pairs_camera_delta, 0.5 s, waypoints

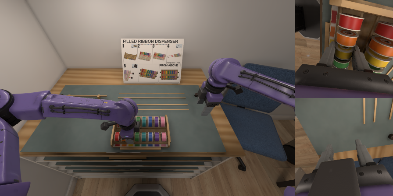R 259 45 559, 0 67 74, 0 -74 67, 57. L -79 183 565, 0 66 75, 0 -75 66, 42. Base. Camera 593, 0 -66 -75

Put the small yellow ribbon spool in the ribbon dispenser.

R: position x=+0 y=+0 z=+0 | L: position x=+0 y=+1 z=+2 rotation rx=+0.1 ry=+0.0 rz=+0.0 grip=+11 | base forward=+0 left=+0 turn_left=+0.0
